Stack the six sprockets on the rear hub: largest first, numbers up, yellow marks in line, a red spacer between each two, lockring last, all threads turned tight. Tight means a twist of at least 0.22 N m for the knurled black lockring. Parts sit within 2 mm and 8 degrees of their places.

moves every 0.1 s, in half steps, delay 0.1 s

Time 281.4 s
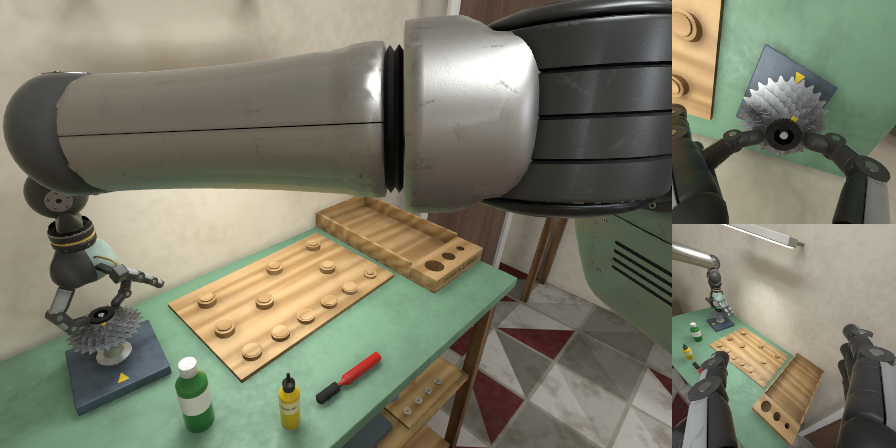C529 R590517437408528528519468593126t500425645i523574647m500574647r477574647e703550396 L404620378501600500451500413041t500530629i523398629m500472631r477401633e451525327

L502496500500504500500
L504496499500504500500t500496500m500505500
L503498497t500502500m500501500
L503498497500502500500t500499499i500502502m500505498r500497498
L502498498500504500500i500503503r500498499
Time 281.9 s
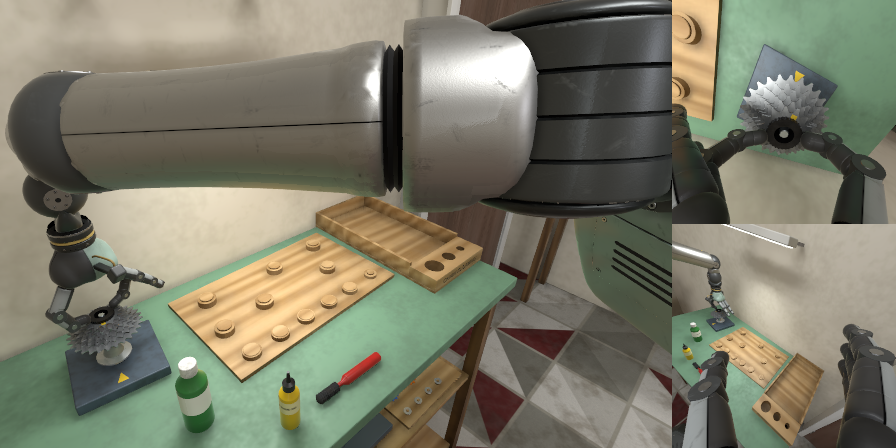C529 R590517437408528528519468593126t500425645i523574647m500574647r477574647e703550396 L404620378501600500448501414034t500527629i523398629m500475631r477401633e452525328

L502498498500510500500t500497499i500504504m500506498r500499499
L503498497500540500500r500501501
L503498497500574500500t500497499i500501501
L503500495500590500500
L503500497500594500500t500496498m500507498
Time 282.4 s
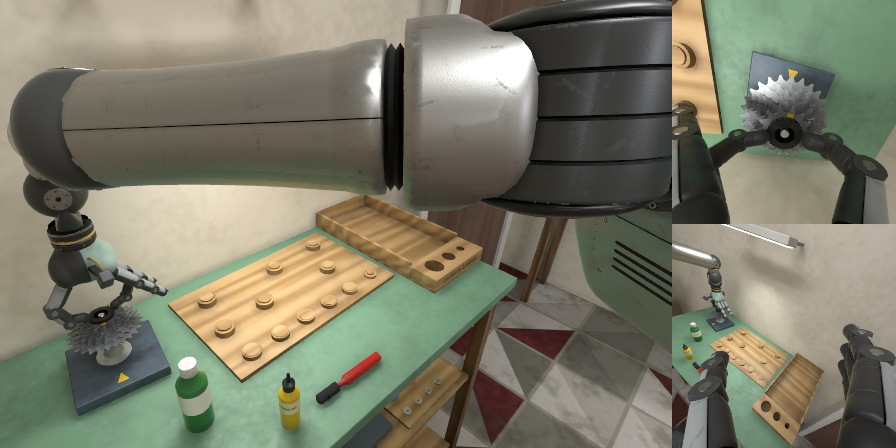C529 R590517437408528528519468593126t500425645i523574647m500574647r477574647e703550396 L404619378501600500425501434033t500527629i523401633m500476630r477401633e452524328

L502500498500594500500t500495498i500501500r500501501
L502500498500588500500t500496498i500501501
L503500495500556500500
Lt500495498i500503503m500509497
L502500498500504500500t500494498i500501501r500501501
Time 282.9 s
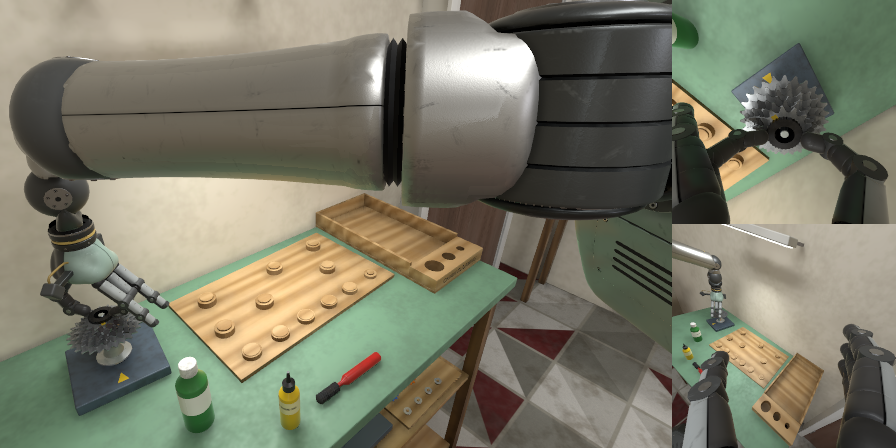C529 R590517437408528528519468593126t500425645i523574647m500574647r477574647e703550396 L404620378501600499400501503033t500527629i523402633m500476630r477402633e452523329

Lt500493498m500510497
Lm500511496
L502500498500504502500t500493497i500501501m500512495r500501501
L502500498500530502500
L502500498500558500500t500492497m500514495r500502501
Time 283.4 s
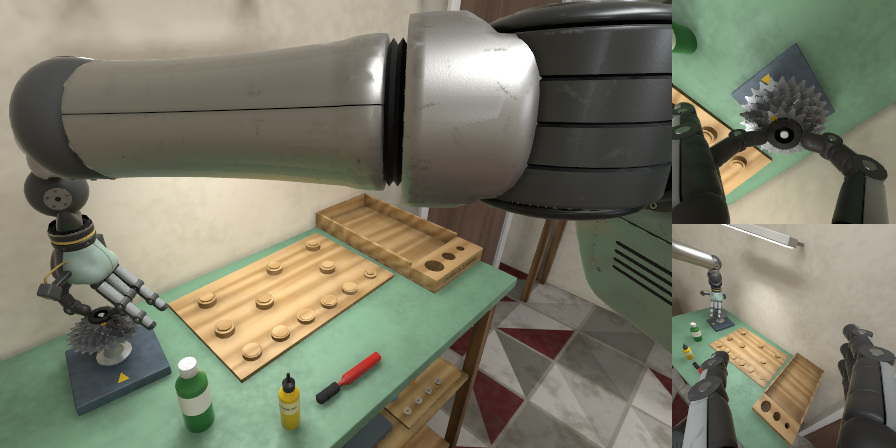C529 R590517437408528528519468593126t500425645i523574647m500574647r477574647e703550396 L404620378501600499400501506033t500526629i523403634m500476630r477403634e452522329

L501500496500572500500
L500500492500576500500t500490496i500501501m500516494r500501501
L497500488500576500500i500502501m500516493r500505503
L496500489500570500500t500489495m500517492
L498500492500542500500i500501501m500518492r500503502
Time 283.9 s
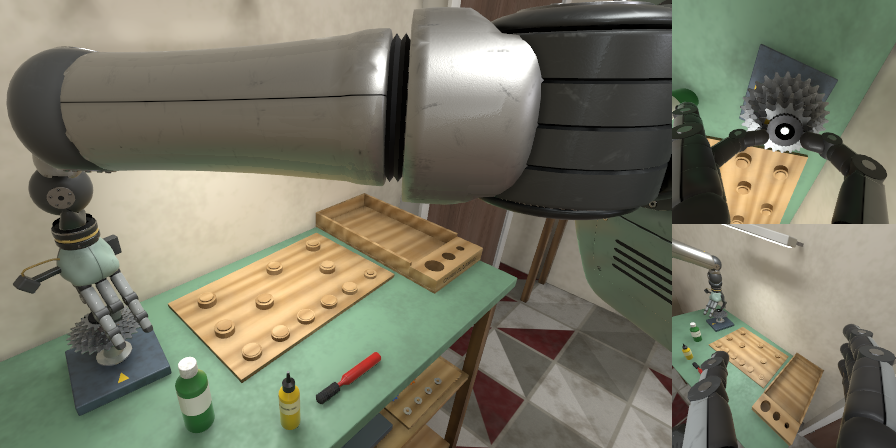C529 R591517437408528528519469593126t500425645i523574647m500574647r477574647e704550396 L405619378500600499423501564032t500526629i523405636m500477631r477405636e451521328

L501502496500516500500t500488494i500504503m500519491r500505503
L501502496
Lt500486493i500502501m500521490
L501502496500508500500i500501500m500521489r500504502
L501502496500536500500t500485493i500501501m500522489r500504502
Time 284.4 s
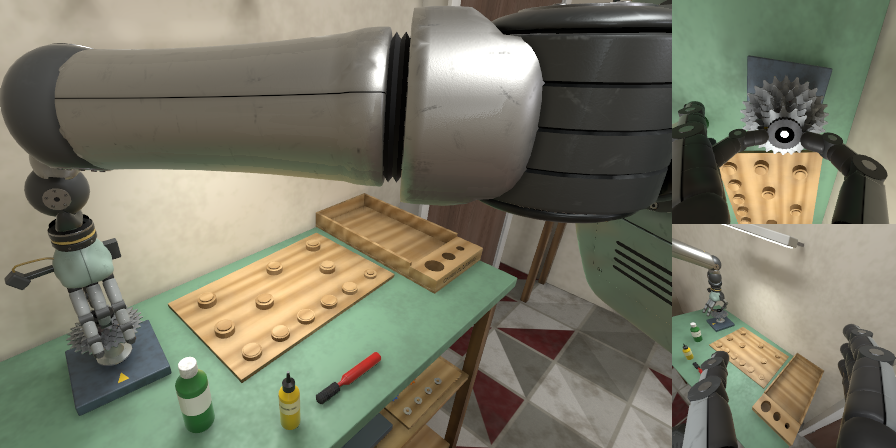C529 R590517437408528528519468593126t500425645i523574647m500574647r477574647e703550396 L404619378500600499436501577033t500527629i523410639m500476631r477413641e451520328

L501502496500568500500t500485492i500504503m500523488
L501502496500584500500e501486506
L503502497500588500500t500484492i500501500m500524487r500502501
L506500499500588500500
L505500497500580500500t500483491i500500499m500524486r500503502
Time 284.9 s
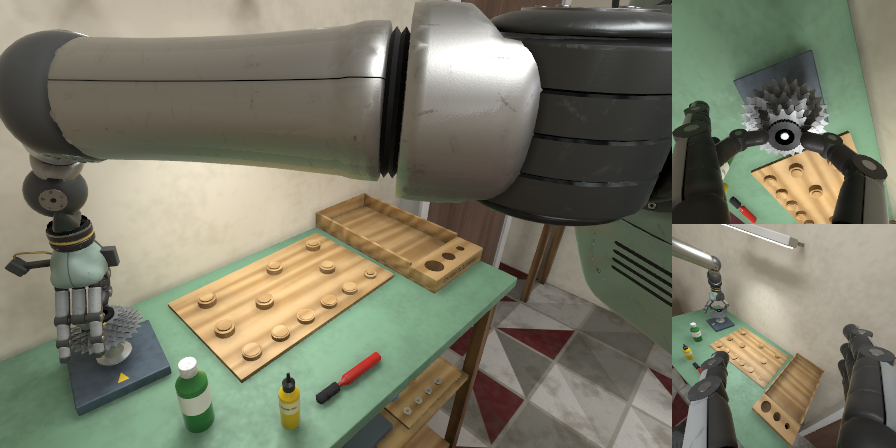C529 R590517437408528528519468593126t500425645i523574647m500574647r477574647e703550396 L404619377500600499487501599032t500527629i523413641m500477631r477417642e451518328

L505500497500552500500i500504502m500525486r500503502
L505500497500522500500i500507504r500504502
hold
Li500506503m500524486
Lt500487494i500503501m500519491
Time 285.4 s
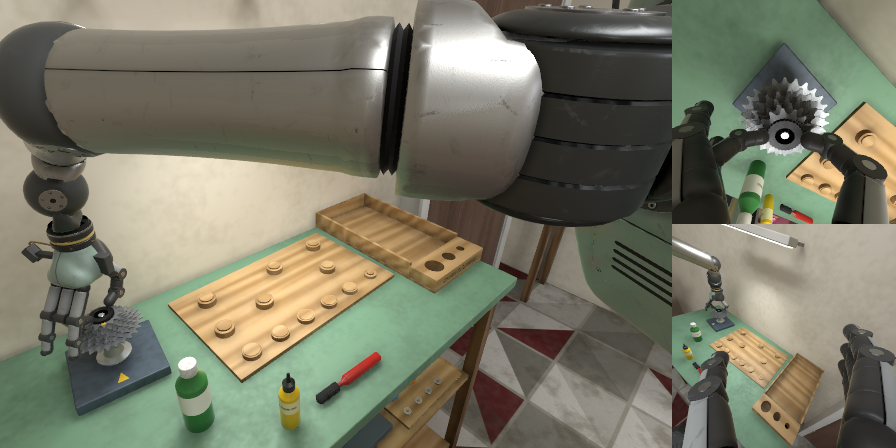C529 R590517437408528528519468593126t500425645i523574647m500574647r477574647e703550396 L404619378499600500523500597032t500527630i523417643m500477631r477421645e451517328

Lt500495498i500499499m500507497r500499500
Lt500501500i500496498m500500501
Lm500499500
Lt500501500
Lt500502500m500498500
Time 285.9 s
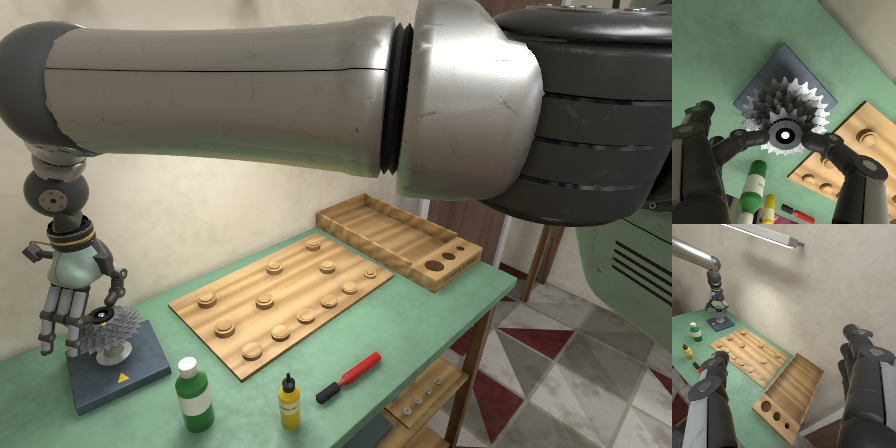C529 R590517437408528528519468593126t500425645i523574647m500574647r477574647e703550396 L404619377499600500525500597033t500528630i523417643m500477631r477421645e451517328

L503500497t500504500m500496500
Lt500508500i500494496m500492500r500492496
Lt500508500i500488492r500487493
Lt500504500i500485490r500487492
Lt500500499i500487491r500491494
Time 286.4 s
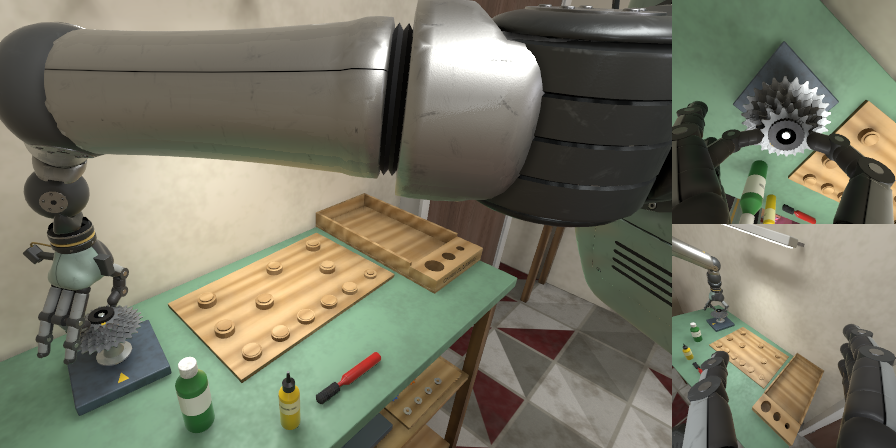C529 R590517437408528528519468593126t500425645i523574647m500574647r477574647e703550396 L404620377500600500525501597045t500533629i523412640m500470631r477414642e451517328

Lt500499500r500493495
L502494500i500496496r500492494
L502486500t500499500i500498498
L505474497r500496496
L518464488506488507500r500496496
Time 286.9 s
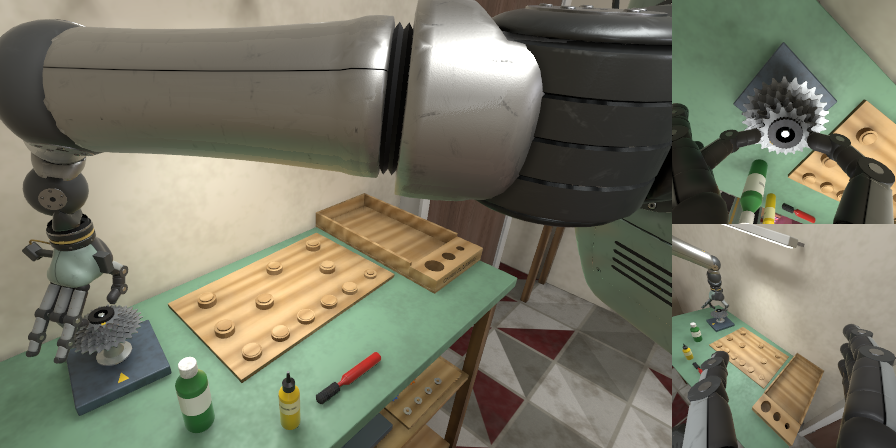C529 R590517437408528528519468593126t500425645i523574647m500574647r477574647e703550396 L404618377500600500525501597048t500534629i523399630m500468631r477401633e451516328

L531458483513476512500i500499499
L538456478515470515500
L541454479517468515500r500496496
L539456481517470515500
L539458483515470515500
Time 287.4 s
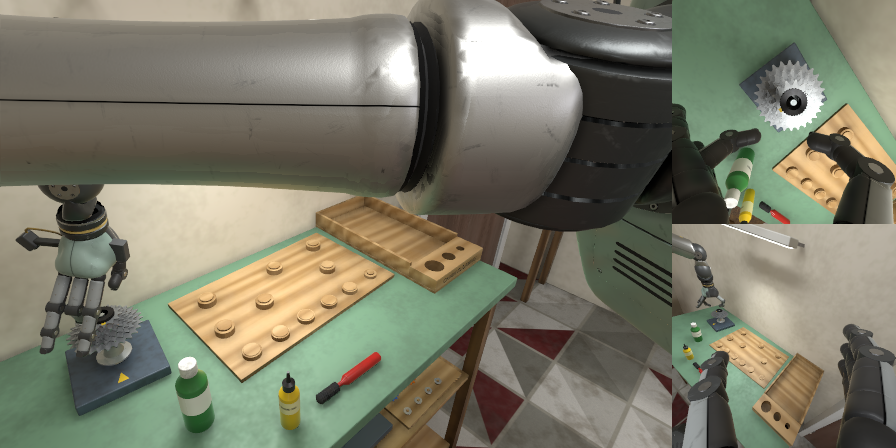C529 R590517436408528528519468593126t500425645i523574647m500574647r477574647e703550396 L412607373487599510502490599048t500533629i523398629m500468631r477402633e448513304

L539458483515470515500r500493494
L539458481515470515500
L539456479515470515500r500496496
L539458479515472515500
L537458482515470515500
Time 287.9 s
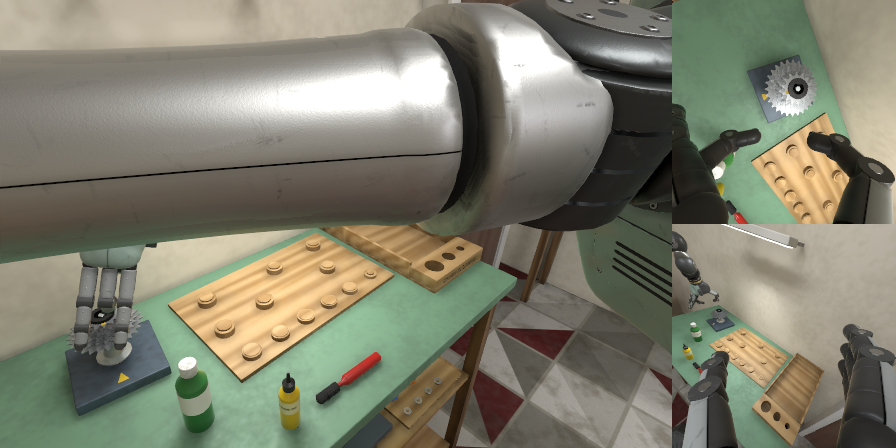C529 R590517437408528528519468593126t500425645i523574647m500574647r477574647e703550396 L421596369468593518478474594048t500533629i523397629m500468631r477398630e451516285

L535460484515472513500r500496497
L523474491510482508500r500496496
L509492496
Lr500496497
Lr500498498
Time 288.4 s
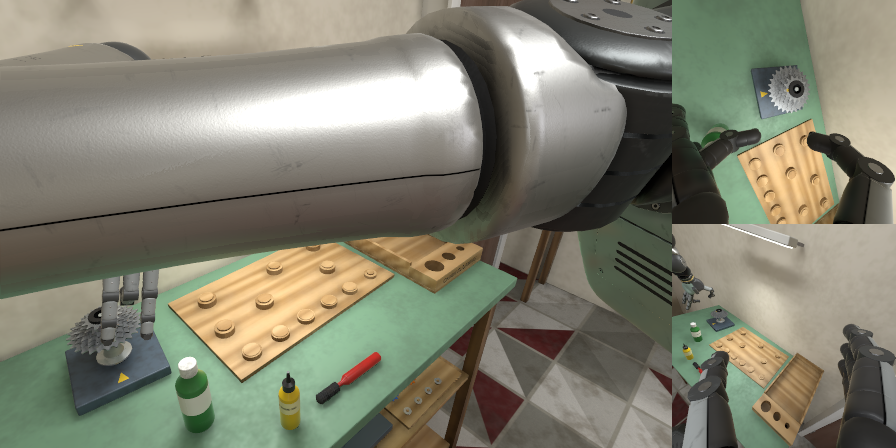C529 R590517437408528528519468593126t500425645i523574647m500574647r477574647e703550396 L427589366458588521465463586048t500533629i523397629m500468631r477401632e453518279

Lr500497497
hold
Lr500499499
hold
hold
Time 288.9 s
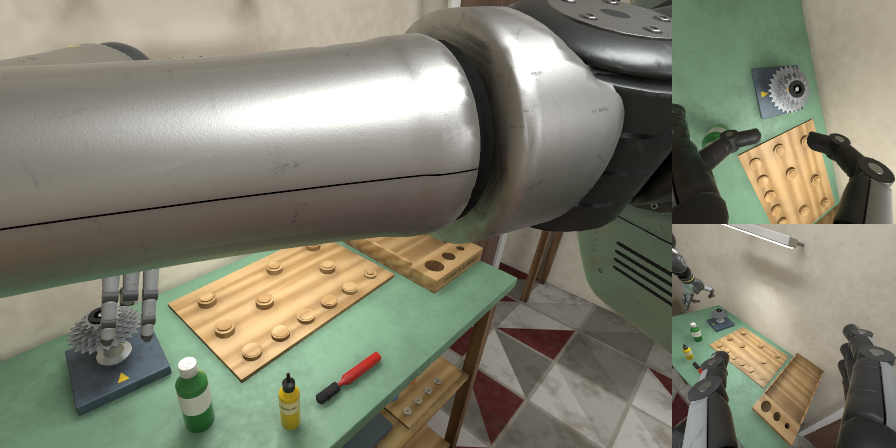C529 R590517437408528528519468593126t500425645i523574647m500574647r477574647e703550396 L427590366458588520465464586048t500533629i523397629m500468631r477397629e453518279

hold
hold
hold
hold
hold
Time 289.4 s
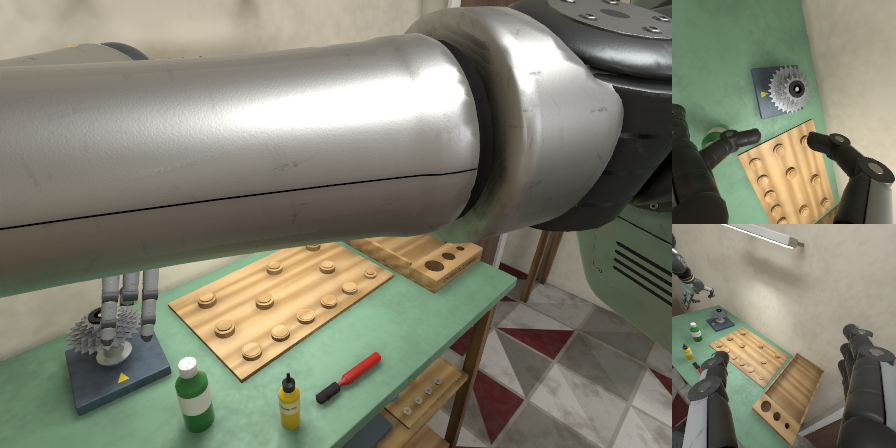C529 R590517437408528528519468593126t500425645i523574647m500574647r477574647e703550396 L426590366458588520465464586048t500533629i523397629m500468631r477397629e453518279

done
